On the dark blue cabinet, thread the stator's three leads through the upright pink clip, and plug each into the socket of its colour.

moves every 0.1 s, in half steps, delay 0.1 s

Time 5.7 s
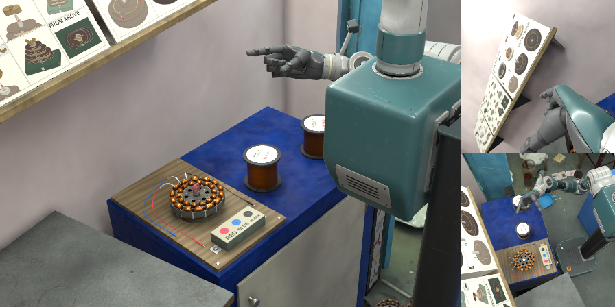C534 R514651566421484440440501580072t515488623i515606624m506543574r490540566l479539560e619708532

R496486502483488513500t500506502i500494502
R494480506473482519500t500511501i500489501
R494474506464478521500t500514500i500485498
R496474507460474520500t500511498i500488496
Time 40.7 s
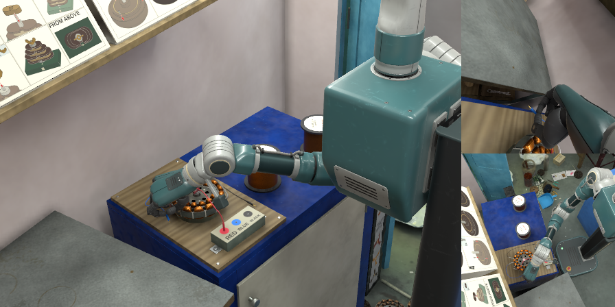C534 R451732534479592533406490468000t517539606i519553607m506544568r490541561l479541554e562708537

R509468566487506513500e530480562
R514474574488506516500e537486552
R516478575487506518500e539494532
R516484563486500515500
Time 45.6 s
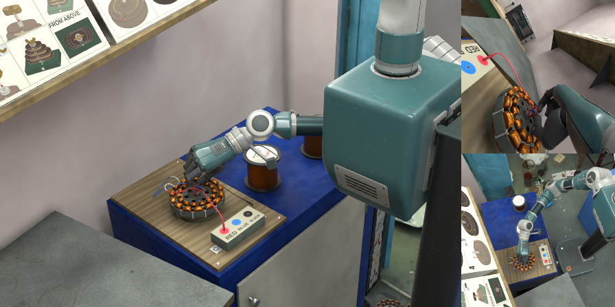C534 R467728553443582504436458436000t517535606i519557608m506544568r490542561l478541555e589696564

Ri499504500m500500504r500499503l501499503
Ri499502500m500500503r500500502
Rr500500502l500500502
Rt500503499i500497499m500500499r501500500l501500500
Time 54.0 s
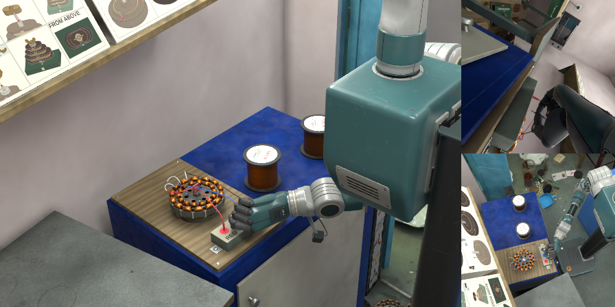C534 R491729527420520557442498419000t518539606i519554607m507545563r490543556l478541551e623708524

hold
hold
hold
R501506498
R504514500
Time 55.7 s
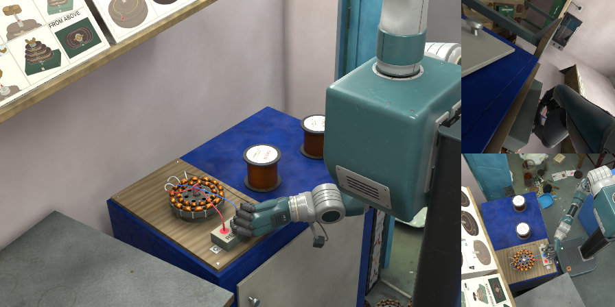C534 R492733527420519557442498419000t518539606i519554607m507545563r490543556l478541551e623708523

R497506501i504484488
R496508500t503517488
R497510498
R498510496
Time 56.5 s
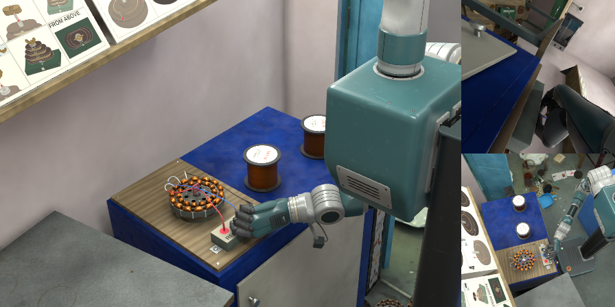C534 R491734527420520557442499419000t517540605i519554607m507545563r490543556l478541551e623709524

R500514500
hold
R498508499
hold
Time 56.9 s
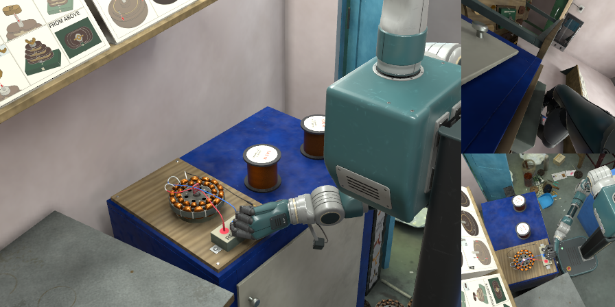C534 R491735527420520557442499419000t517540605i519554607m507545563r490543556l478541551e623709524

hold
R498504499t504516490i504485489
R499500497t503512493i503488492
R498498499498500496500t501504498i501496498
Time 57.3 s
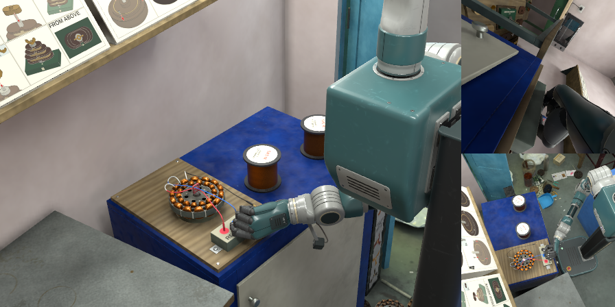C534 R491735527420521557442499419000t517540605i519554607m507545563r490543556l478541551e623709524

R498498499497500493500t500499500i500501500
R499496497495500492500
R499496497495500492500t500498500i500502500
R498496499495500492500t500497500i500503500
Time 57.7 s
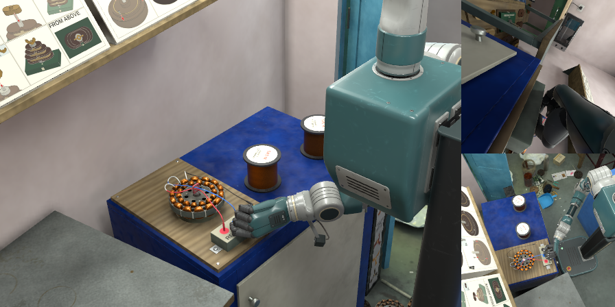C534 R492735527422526556442500419000t517539606i519555608m507545563r490543556l478541551e622708525

R498498499495500492500t500495500i499505500m500499502r500499502l500500501
R498496499494500494500m500499506r500499504
R499496497494500494500t500497501l501498505
R507494492496500495500m500500506r500499506l500499503
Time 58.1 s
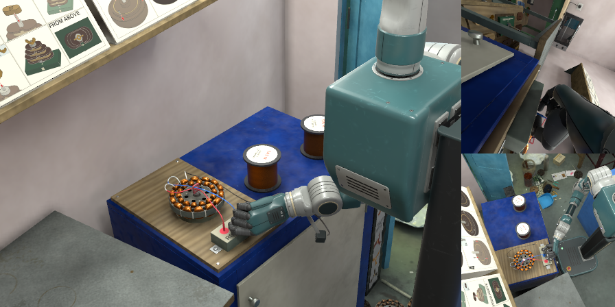C534 R491734527423532555441499419002t517535605i518560608m507544567r490542559l478541552e622708528

R514486488498500496500t501499501m500500506l501498504
R514468488493502491500m500500502r500499505l501498503
R510450492488504486500m499500502r500500502l501499503
R507444504481504482500m499500502r500500502
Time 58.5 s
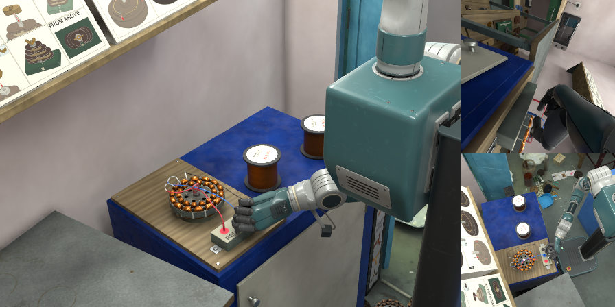C534 R494730525426539554441499420004t518533607i518561608m507544572r490540565l479538557e623707529

R506450517477504477500t500502500i500498500l500501502
R505470538475504476500t500503498i500497499m500500501l500501501
R507488555475504476500t500502500i500498500m500500501l500500501e481478570
R508498565475504476500t500503498i500497498m501500500r500500499l500500499
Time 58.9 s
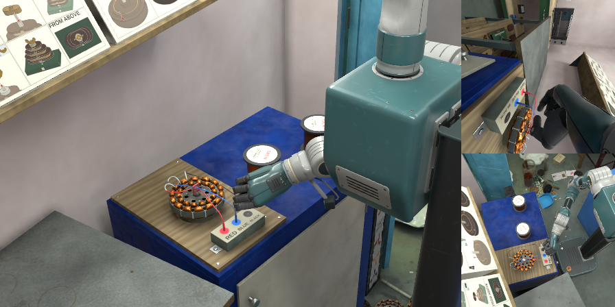C534 R496722531436559549437496422001t518535606i518559607m506543574r490541566l479539559e620705539

R506500569476506474500t500500501i500500501m500500501r500499500l500500501
R506500569476506474500t500501499i500497499m500501500r500500499l500500499
R507502567476504474500t500499501i500501501r500500501l500500501
R506508560477504477500
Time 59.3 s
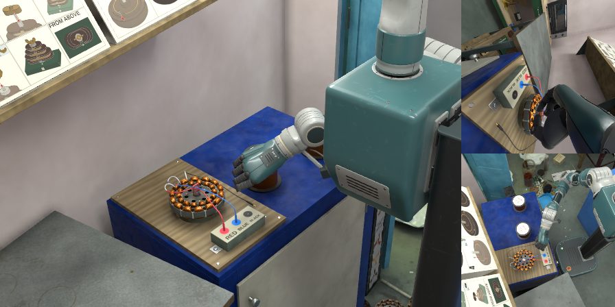C534 R498723546451578539433495426000t518537605i518557607m506544574r490540565l479539559e615699554

R504518549478504478500m500500501
R499536530481504482500
R496552514482504483500t500499500e479508499
R495562504484504484500
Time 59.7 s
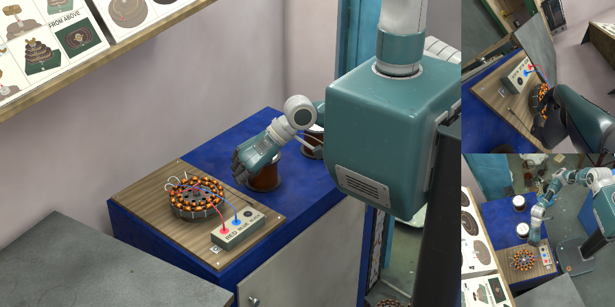C534 R499730556465590527430494429000t518536606i519559608m506544575r490540566l478539560e611693563

R495558501488504486500
R496536500493502491500
R499512497
hold
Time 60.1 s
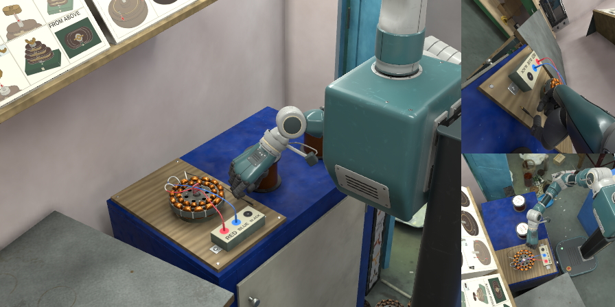C534 R499739556474594520428495431001t518535606i519559608m506544575r490540566l478539560e607696561

R502500497
R499502497
R499516495
R500528493500502500500
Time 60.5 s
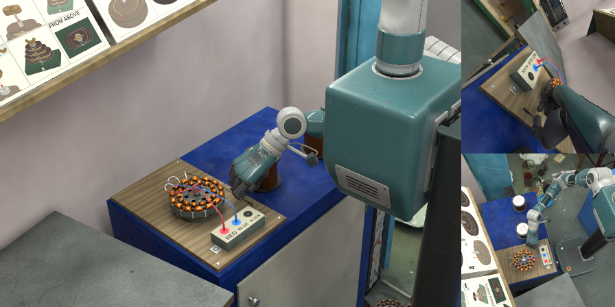C534 R499740556474594520428495431001t518535606i519559608m506544575r490540566l478539560e607696561

R501528494
R500518496
R499508497
hold
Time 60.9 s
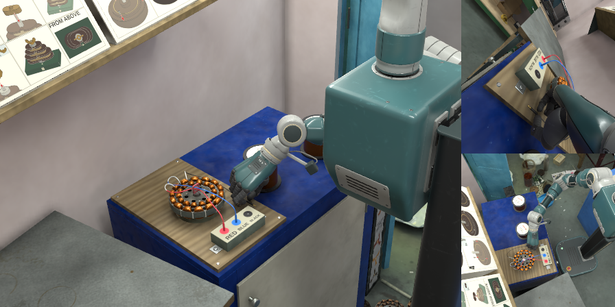C534 R499745555474594520427495431001t518535606i519559608m506544575r490540566l478539560e607698559

Rt500502501i500497500
Rt500504500i500495500
hold
Rt500502500i500495500
hold
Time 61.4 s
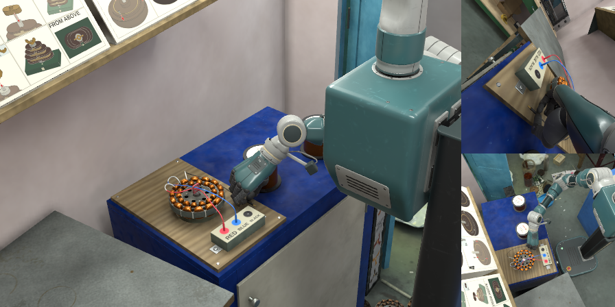C534 R499745555474594520427495431000t518539606i519555607m506544575r490540566l478539560e607698559

Rt500502500i500497500
Rt500503500i500500501
Rt500500499i500499500r500500499
Rt501502498i501497498m500500498r500500498l501500498
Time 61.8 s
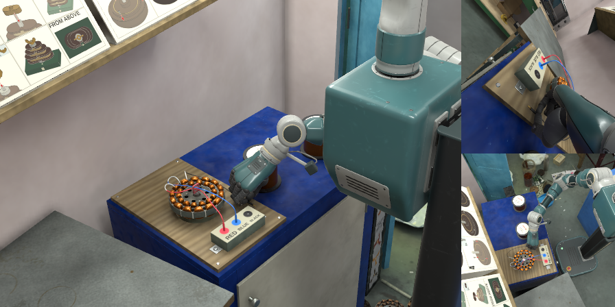C534 R499745555474594520427495431000t517540606i519553608m506544575r490540566l478539560e607698559

Rt501503498i501495498m500500497r500500497l501500497
Rm500500497r500500497
Rm500500497r500500497l501500497
Rm500500497r500500497
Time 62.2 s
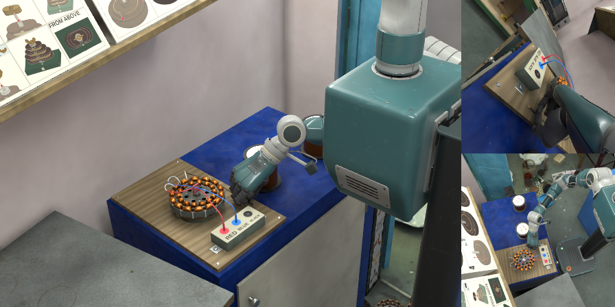C534 R499745555474594520427495431000t518539606i519552607m506544572r490540564l479539557e607698559

Rm500500497r500500497l500500498
Rm500500497r500500497l500500498
hold
R501490498500498500500m500500497r500501497l500501498
R500474500
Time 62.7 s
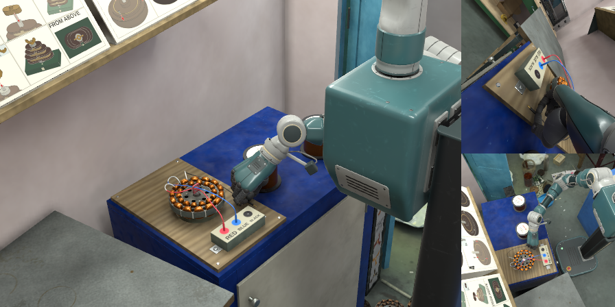C534 R499745555474594520428495431000t518539606i519552607m507544567r491540559l479539554e607698559

R495456504497494501500t500503498i500498498m500500497l500501498
R489446507495492501500t500502499i500499499m500501499r499502499l500501499
R477446512495488501500m500500501r499501501l500501501
R465452512492482502500m500500502r499500502l500500502
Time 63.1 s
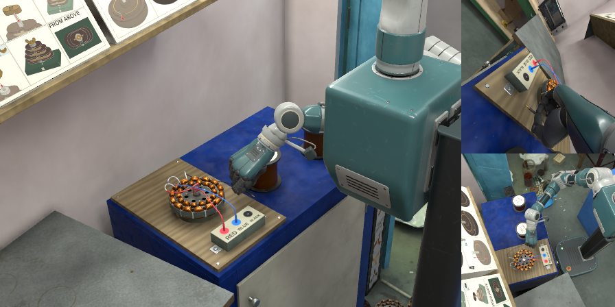C534 R497735557472595516431492428000t518539606i519552607m507544564r490542557l479541552e606695563

R450464514489478503500m500500503
R435474515488476504500
R428480515488474504500
R426482514486474503500r500500501l501500501
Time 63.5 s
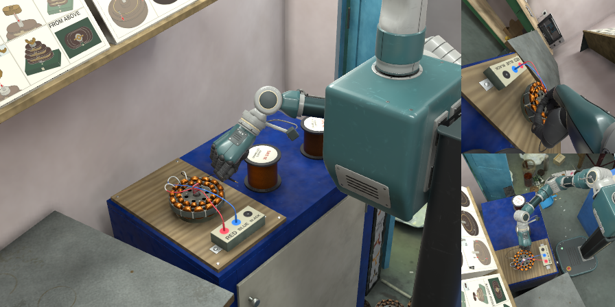C534 R485729560468595504444484419000t518539606i519552607m507544567r490541559l478541554e593693568

R427482513486474503500
R427482513488474504500i500498499
R434486509488480504500
R445488507488490504500
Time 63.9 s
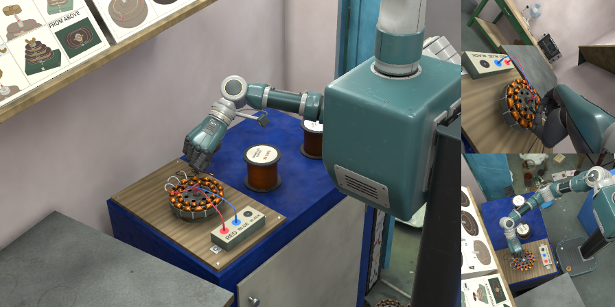C534 R469725563466593487461474412000t518539606i519552607m507544567r490541560l479541555e571690568

R463492499491506504500
R481496493492520505500
R493502489492530505500
R496502488492534505500
